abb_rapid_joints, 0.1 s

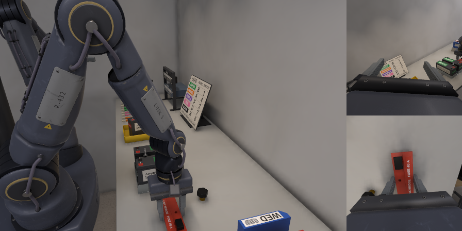R joints -2 30 -8 125 -35 29 -56, 362 -227 13, 0 0 -100, -99 13 0, 48. L joints 56 -16 -25 111 68 103 39, 263 408 412, 88 -48 -7, -46 -79 -39, 110. Torso joints 561. Camera 209 -689 484, 32 88 -35, 93 -36 -4
T_ROB_R: MoveAbsJ [-2.1,29.5,-7.7,124.9,-35.1,28.6,-55.9], vmax, fine, tool0;
T_ROB_R: g_MoveTo 47.6;
T_ROB_L: MoveAbsJ [55.9,-16.2,-24.8,110.9,68.2,103.0,39.3], vmax, fine, tool0;
T_ROB_L: g_MoveTo 110.0;
Set_torso [560.8];

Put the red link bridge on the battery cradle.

T_ROB_R: MoveAbsJ [-2.0,25.1,-5.7,124.8,-32.8,33.3,-57.8], vmax, fine, tool0;
T_ROB_R: g_MoveTo 33.9;
